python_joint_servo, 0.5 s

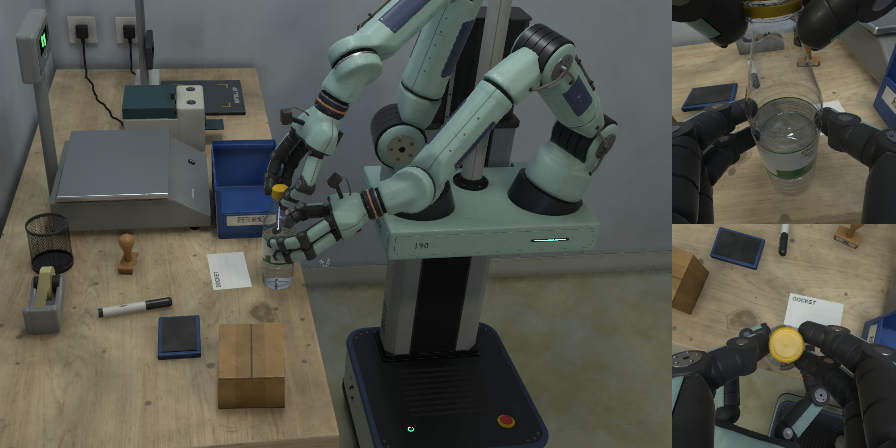R joints 96 -38 50 126 -12 47 112, 349 -520 205, 10 -46 -88, -98 -22 0, 22, tips 0 -23 176, 15 22 178, -15 20 178. L joints -58 60 0 93 109 33 -67, 351 -523 107, -4 -92 -39, -100 6 -3, 52, tips 0 40 176, 15 -34 178, -15 -35 178. Torso joints 471. Camera 1678 -685 965, -84 17 -52, 17 98 6
right.servo_j([1.672, -0.664, 0.873, 2.202, -0.217, 0.822, 1.956])
right.gripper.move(0.022)
right.move_thumb(0.000, -0.023, 0.176)
right.move_index(0.015, 0.022, 0.178)
right.move_middle(-0.015, 0.020, 0.178)
left.servo_j([-1.004, 1.056, 0.000, 1.619, 1.908, 0.581, -1.161])
left.gripper.move(0.052)
left.move_thumb(0.000, 0.040, 0.176)
left.move_index(0.015, -0.034, 0.178)
left.move_middle(-0.015, -0.035, 0.178)
torso.move(0.471)

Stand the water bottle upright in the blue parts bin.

right.gripper.move(0.005)
right.move_thumb(0.000, -0.012, 0.172)
right.move_index(0.015, 0.013, 0.175)
right.move_middle(-0.015, 0.011, 0.175)
left.servo_j([-1.005, 1.057, -0.001, 1.619, 1.913, 0.584, -1.168])
left.gripper.move(0.038)
left.move_thumb(0.000, 0.019, 0.171)
left.move_index(0.015, -0.018, 0.174)
left.move_middle(-0.015, -0.019, 0.175)
